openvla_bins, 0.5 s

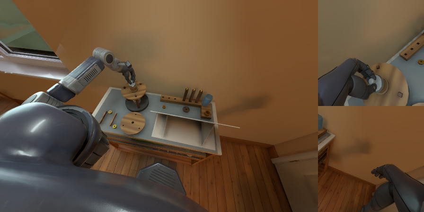R 667 214 366, 0 57 82, 39 -75 53, 96, tips 15 -12 123, 21 106 124, 4 106 125, -13 107 122, -28 104 102. L -183 -160 699, 6 68 73, -36 70 -62, 5, tips 15 -37 124, 24 -58 125, 6 -57 124, -10 -43 56, -22 -41 51. Base. Head 23 55. Camera 724, 0 -57 -82

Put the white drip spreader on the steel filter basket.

128 128 128 128 128 128 255 128 128 128 128 128 128 128 128 128 128 128 128 128 128 128 129 125 122 128 128 128 0 128 131 129 128 127 128 128 127 128 128 128 128 128 128 128 128 128 128 128 128
